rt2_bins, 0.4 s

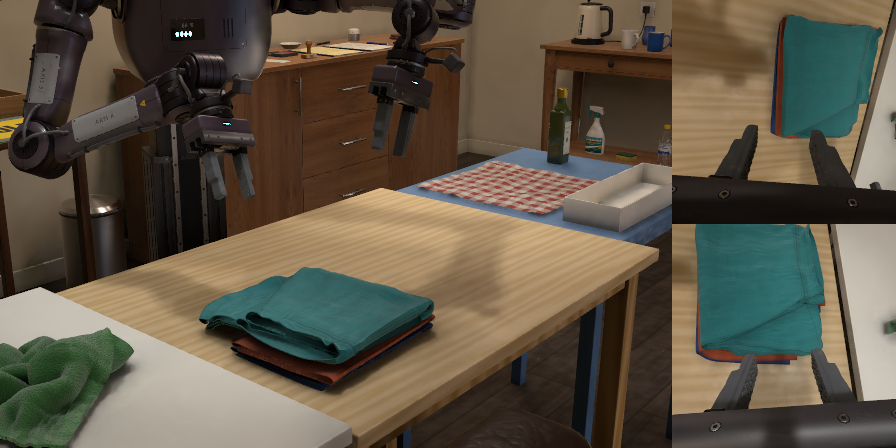R 479 -54 199, 56 6 -83, 43 -88 22, 52. L 536 194 261, 17 -30 -94, 41 -85 34, 49. Base. Camera 1813 -438 582, -88 37 -30, 39 92 -1

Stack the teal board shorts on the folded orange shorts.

0 127 116 130 134 136 127 135 121 123 135 132 134 126 140 128 128 128
